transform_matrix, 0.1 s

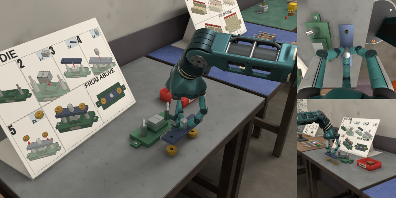R 366 100 76, 0 0 -100, -96 27 0, 16, tips 0 -16 152, 15 8 151, -14 8 152. Base. Camera -129 558 549, 70 -49 -52, -57 -82 0
matrix: -0.271 -0.963 -0.001 0.366 -0.963 0.271 -0.003 0.100 0.003 0.000 -1.000 0.076; gripper: 0.016; thumb: 0.000 -0.016 0.152; index: 0.015 0.008 0.151; middle: -0.014 0.008 0.152
base: 0.000 0.000 0.000

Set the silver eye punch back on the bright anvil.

matrix: -0.271 -0.963 -0.001 0.389 -0.963 0.271 -0.003 0.107 0.003 0.000 -1.000 0.112; gripper: 0.001; thumb: 0.000 -0.001 0.144; index: -0.003 -0.002 0.141; middle: 0.004 -0.003 0.140
